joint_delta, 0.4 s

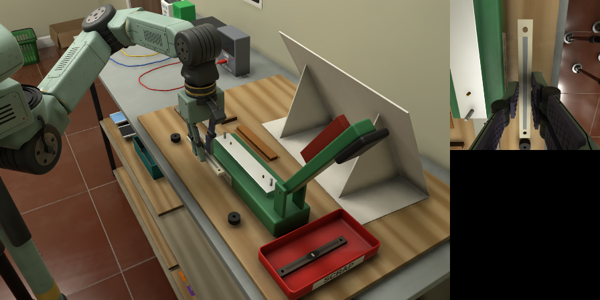R joints -21 108 70 121 63 97 9, 494 -257 102, -1 1 -100, -92 39 1, 15. Torso joints 567. Camera -28 -731 638, 62 49 -61, 60 -80 -3

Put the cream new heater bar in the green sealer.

R610528537343519516545496
